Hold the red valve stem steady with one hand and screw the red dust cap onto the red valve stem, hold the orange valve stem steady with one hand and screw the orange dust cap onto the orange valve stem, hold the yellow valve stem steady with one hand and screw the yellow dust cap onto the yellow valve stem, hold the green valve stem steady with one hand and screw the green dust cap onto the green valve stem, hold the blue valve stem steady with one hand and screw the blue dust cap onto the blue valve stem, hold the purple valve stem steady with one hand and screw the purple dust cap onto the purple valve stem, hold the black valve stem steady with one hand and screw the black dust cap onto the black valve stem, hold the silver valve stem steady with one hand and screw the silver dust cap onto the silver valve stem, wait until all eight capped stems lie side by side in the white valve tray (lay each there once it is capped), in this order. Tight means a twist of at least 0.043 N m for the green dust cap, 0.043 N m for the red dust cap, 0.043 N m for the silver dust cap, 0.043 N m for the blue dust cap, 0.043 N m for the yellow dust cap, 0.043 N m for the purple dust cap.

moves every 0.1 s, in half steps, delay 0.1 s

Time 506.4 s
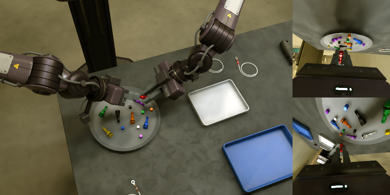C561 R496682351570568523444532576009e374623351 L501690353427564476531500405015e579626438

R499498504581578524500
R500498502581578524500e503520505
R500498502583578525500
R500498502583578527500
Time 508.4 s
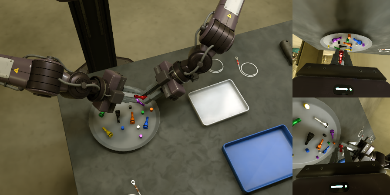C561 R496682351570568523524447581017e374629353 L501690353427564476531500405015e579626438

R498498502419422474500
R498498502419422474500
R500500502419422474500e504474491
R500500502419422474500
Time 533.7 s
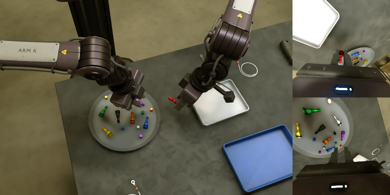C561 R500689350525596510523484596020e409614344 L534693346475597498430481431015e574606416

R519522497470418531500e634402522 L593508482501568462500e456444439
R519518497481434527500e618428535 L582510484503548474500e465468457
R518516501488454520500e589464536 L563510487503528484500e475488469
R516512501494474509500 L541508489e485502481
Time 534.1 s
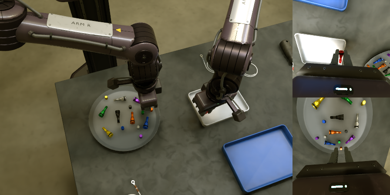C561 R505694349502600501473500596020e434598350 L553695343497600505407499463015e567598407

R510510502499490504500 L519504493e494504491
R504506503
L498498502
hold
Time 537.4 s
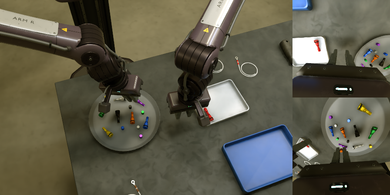C561 R490687352536593511407536504009e395587345 L524694340500600502401500483026e557596397

R452480508465408457500e405494520 L370508497496516499500
R452480508457410454500e406498526 L389506499498510500500
R454478510454416451500 L411502500500506502500
R457480511455426454500e407534534 L443502502
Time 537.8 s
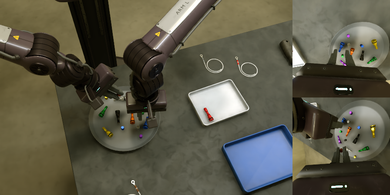C561 R480682353556581518446553435009e373587351 L498695339500600500400500494026e544599387

R464482508458438460500e413554535 L471500503
R475488506466456472500e442548528 L489500502498500500500
R485494505479474482500e466530518 L500500502
R495496503489488492500e482522509
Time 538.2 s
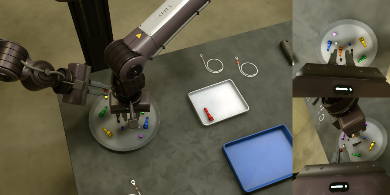C561 R472679354569569523491539408009e358596358 L491696339500600500400500495026e541599386

hold
hold
R500498502500500500500
R500498502
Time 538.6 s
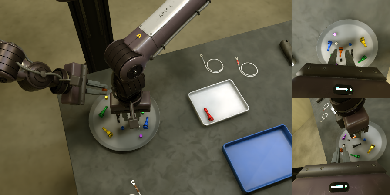C561 R472679354569568523495537407009e357598359 L492696339500600500400500495026e542599386

hold
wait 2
L502498502
R504500503 L504498503
hold
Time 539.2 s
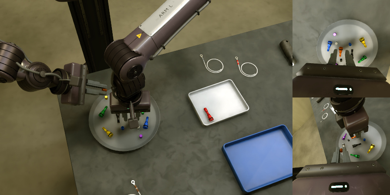C561 R472679354569568523495537407009e358598358 L492696339500600500400500495026e542599386

R504498503
hold
hold
L502502502
L502508502
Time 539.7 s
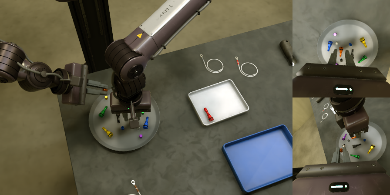C561 R472679354569568523495537407009e358598358 L492696339500600500400500495026e542599386

L502516502
L502520500
L502522502
L502522502
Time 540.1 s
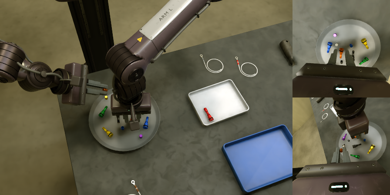C561 R472679354569568523495537407009e358598358 L492700338500600500400500495026e541602386

L502516502
L502510502500500500474
hold
hold
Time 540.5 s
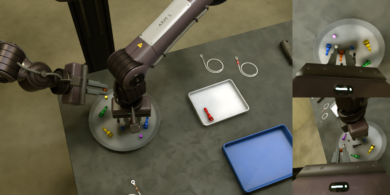C561 R472679354569568523495537407009e358598358 L492703338500600500400500495026e540603386

hold
hold
hold
R502500502498498500500
R504498503492492497500 L501488504
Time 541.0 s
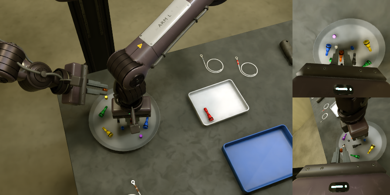C561 R472679354569568523495536407009e358598358 L492703338500600500400500495015e541603386

R506498501483482495500 L501476504
R510498500465466490500 L502462502500498502500
R516498499448452483500 L503456505499492504500
R521496498437438479500e519502487 L503464509498476512500
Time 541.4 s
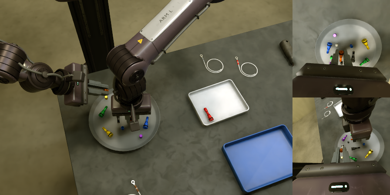C561 R474679354569568523516517403009e360597357 L492697338499600499400499493015e543600387

R523496498429430477500 L506478513498456520500
R525496496429430477500 L509490518498434532500
R525494494431434478500 L511494520503418543500e590544567
R525496498444446482500 L512496522510412548500e587550582
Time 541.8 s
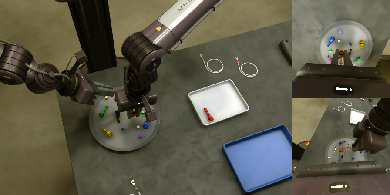C561 R479678352569568523560462430009e365595354 L493693341481598494413481454015e560606398

R523496496460462487500 L510494524517410554500e578550589
R521498496477478494500 L510492524525412555500
R521496498490490498500 L510490522531416556500
R523494496 L512492522537424557500
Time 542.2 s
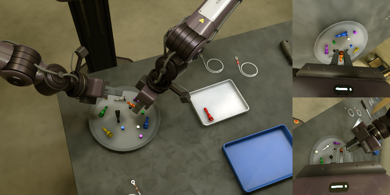C561 R484677351569568523571442459009e371593351 L496691346450585484474468409015e575617419

R523498498 L512492524539434556500
R521500498 L514492523533450544500
R519500497 L514494523525466533500
R514502500 L511496518515482519500
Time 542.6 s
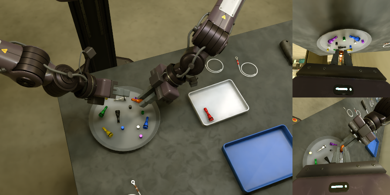C561 R489677350569569523571442460009e375593349 L499690351430567477526494404015e580623435

R512506502 L508498514505494507500
R508506501
R504504503 L499498504500500500500
hold
